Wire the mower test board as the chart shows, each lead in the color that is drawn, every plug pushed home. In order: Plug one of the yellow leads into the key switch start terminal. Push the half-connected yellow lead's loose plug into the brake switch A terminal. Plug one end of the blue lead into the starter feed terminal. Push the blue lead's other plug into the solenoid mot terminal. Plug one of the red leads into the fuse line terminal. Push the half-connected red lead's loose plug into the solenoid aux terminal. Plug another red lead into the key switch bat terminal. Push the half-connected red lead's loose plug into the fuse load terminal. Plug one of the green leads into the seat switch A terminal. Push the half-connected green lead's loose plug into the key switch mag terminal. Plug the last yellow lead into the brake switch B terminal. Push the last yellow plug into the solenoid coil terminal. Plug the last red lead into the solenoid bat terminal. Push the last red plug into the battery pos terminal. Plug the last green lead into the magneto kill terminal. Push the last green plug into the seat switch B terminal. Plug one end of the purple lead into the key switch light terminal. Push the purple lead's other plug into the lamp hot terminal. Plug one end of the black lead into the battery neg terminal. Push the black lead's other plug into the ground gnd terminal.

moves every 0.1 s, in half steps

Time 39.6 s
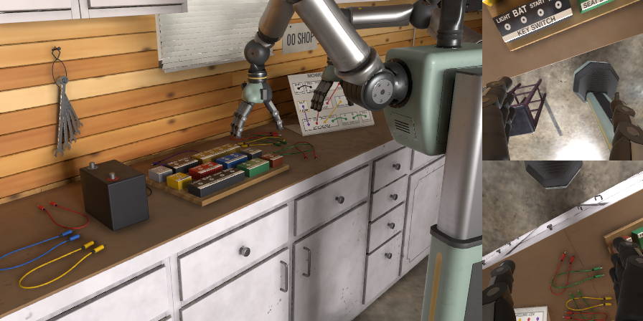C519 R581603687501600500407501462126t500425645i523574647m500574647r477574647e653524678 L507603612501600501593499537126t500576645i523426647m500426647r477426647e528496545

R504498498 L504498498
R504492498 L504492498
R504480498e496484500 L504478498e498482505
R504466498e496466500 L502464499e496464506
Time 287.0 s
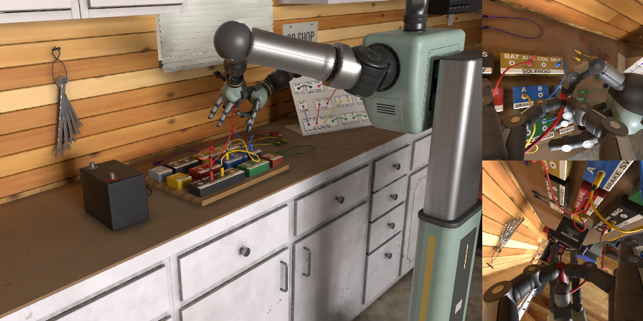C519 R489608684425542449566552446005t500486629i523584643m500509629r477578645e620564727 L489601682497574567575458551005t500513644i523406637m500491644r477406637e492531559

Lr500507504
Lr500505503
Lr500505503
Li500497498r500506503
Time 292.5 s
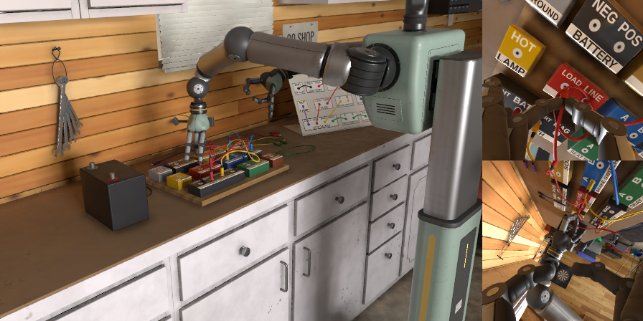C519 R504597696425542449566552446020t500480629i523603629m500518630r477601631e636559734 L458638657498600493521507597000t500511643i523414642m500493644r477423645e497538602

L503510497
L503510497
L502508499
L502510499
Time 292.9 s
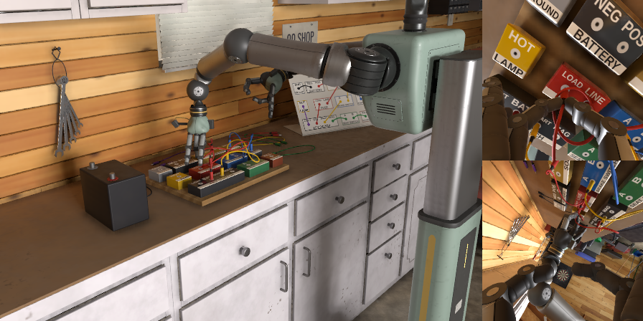C519 R504597696425542449566552446020t500480629i523603629m500518630r477601631e636559734 L458640657498600493521507598000t500511643i523414642m500493644r477423645e497539602

L503512497
L503512497
L503514497
L502514499
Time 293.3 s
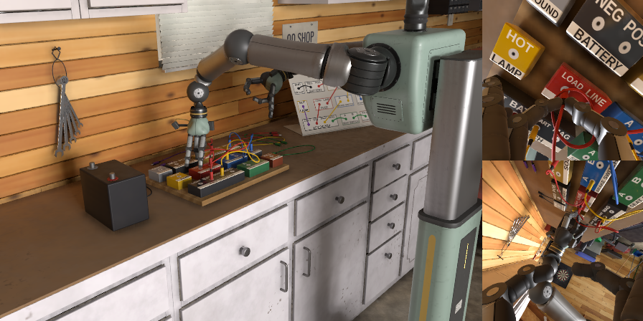C519 R504597696425542449566552446020t500480629i523603629m500518630r477601631e636559734 L458641657498600494521507598000t500511643i523414642m500493643r477423645e497540602

L502516499e501526513
hold
hold
L503508497
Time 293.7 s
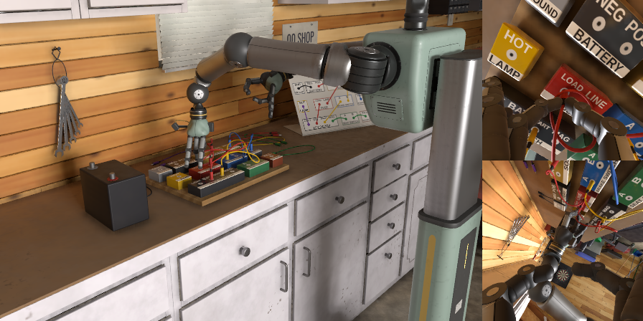C519 R504597696425542449566552446020t500480629i523603629m500518630r477601631e636558734 L457642657498600493521507598000t500511643i523414642m500493643r477423645e496542603

hold
hold
L505506496t500483491i500496497m500525485r500497499
L505502496t500493497i500492494m500511495r500488494
L503500497t500506501i500486489m500494502r500479487
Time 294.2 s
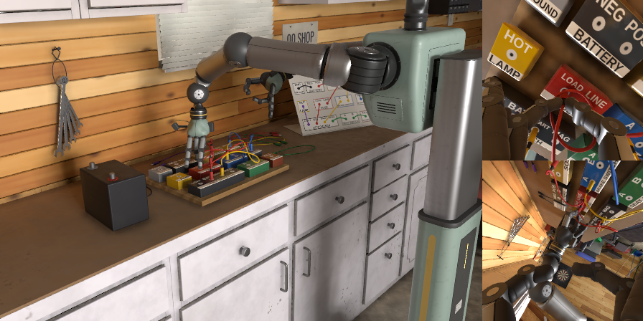C519 R504597696425542449566552446020t500480629i523603629m500518630r477601631e636558734 L458642657498600493521507598001t500511643i523413641m500493644r477419644e496542602

L503498497t500510502i500487490m500487503r500481488
L501494497t500511502m500486503r500487491
L497490499t500510502r500493494
L492484501t500504501i500496496m500496501
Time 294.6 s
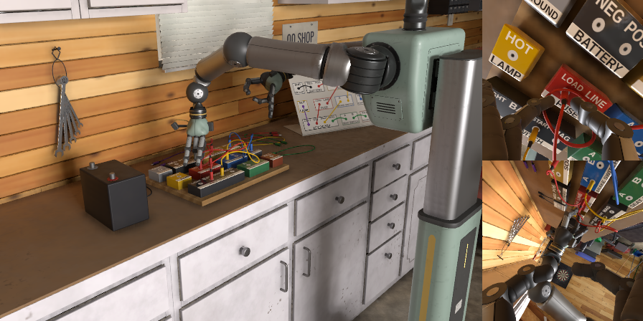C519 R504597696425542449566552446020t500480629i523603629m500518630r477601631e636558734 L457641657499600493521507598023t500521645i523404635m500481646r477399631e496541603

L486478502503500503500t500501500r500498498
L479464502508500510500i500497497
L473452502514500514500r500497498
L473436502518500517500r500496496
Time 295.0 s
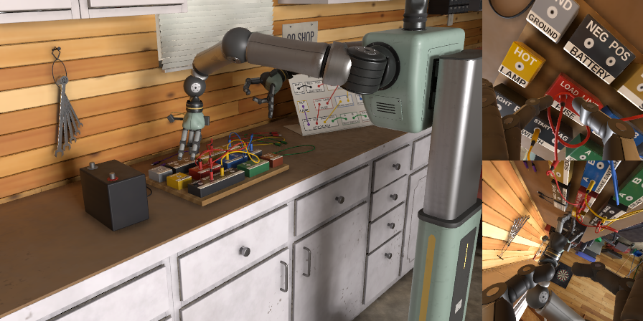C519 R504597696425542449566552446020t500480629i523603629m500518630r477601631e636558734 L452634659493600499521502598025t500522645i523405636m500480647r477400632e495537598

L477426501518500518500i500495496r500497497
L483424500518500518500r500498498
L489430500517500515500
L494446500511500511500i500496497
